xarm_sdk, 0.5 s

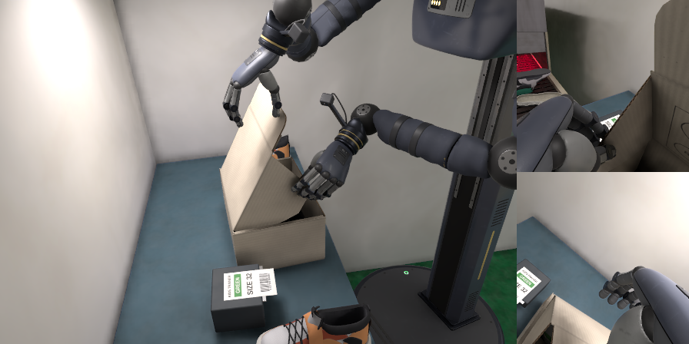R 564 -25 403, -8 1 -100, 98 -16 -8, 64, tips 15 7 124, 21 86 125, 4 86 125, -13 86 122, -27 87 110. L 498 29 233, 65 -28 -71, -51 -85 -13, 0, tips 17 -42 124, 21 -56 125, 4 -50 125, -12 -48 119, -27 -50 109. Base. Camera 788 676 718, -25 -81 -53, -94 34 -8
right.set_servo_cartesian([563.6, -25.5, 402.8, -175.2, 0.1, 80.9])
right.set_gripper_position(563)
right.move_thumb(15.1, 7.4, 124.4)
right.move_index(21.1, 86.1, 125.3)
right.move_middle(3.9, 86.0, 125.1)
right.move_ring(-12.7, 86.4, 121.7)
right.move_little(-26.9, 86.7, 109.9)
left.set_servo_cartesian([498.1, 28.9, 232.8, -169.6, -44.1, -38.1])
left.set_gripper_position(0)
left.move_thumb(17.5, -42.0, 124.5)
left.move_index(21.1, -55.6, 125.3)
left.move_middle(3.6, -50.5, 124.6)
left.move_ring(-11.9, -47.7, 119.3)
left.move_little(-27.1, -50.3, 109.2)
base.move(0.0, 0.0, 0.0)

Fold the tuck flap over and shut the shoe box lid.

right.set_servo_cartesian([527.1, -19.5, 357.4, -175.1, 0.1, 80.9])
right.set_gripper_position(569)
right.move_thumb(15.2, 7.3, 124.3)
right.move_index(21.1, 86.3, 125.3)
right.move_middle(3.9, 86.2, 125.2)
right.move_ring(-12.7, 86.6, 121.7)
right.move_little(-27.9, 89.4, 108.9)
left.set_servo_cartesian([498.4, 29.0, 231.7, -169.5, -43.9, -38.5])
left.move_thumb(7.7, -72.3, 108.0)
left.move_index(19.6, -35.7, 116.4)
left.move_middle(4.9, -45.0, 122.1)
left.move_little(-27.0, -50.3, 109.2)
base.move(0.1, 0.0, 0.0)
